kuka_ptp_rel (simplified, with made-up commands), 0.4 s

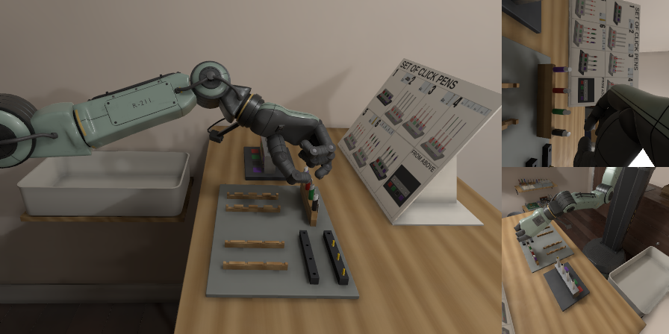R joints -7 24 82 -35 -54 -20, 793 -42 923, 30 -70 -65, 94 32 8, 3, tips 22 40 129, 24 73 131, 8 52 89, -14 48 79. Torso joints 662. Camera 544 -578 1225, 20 88 -43, 98 -21 3

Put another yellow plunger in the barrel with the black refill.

PTP_REL {A1 7.07, A2 2.54, A3 -5.93, A4 2.87, A5 1.89, A6 1.63}
GRIP(3.4)
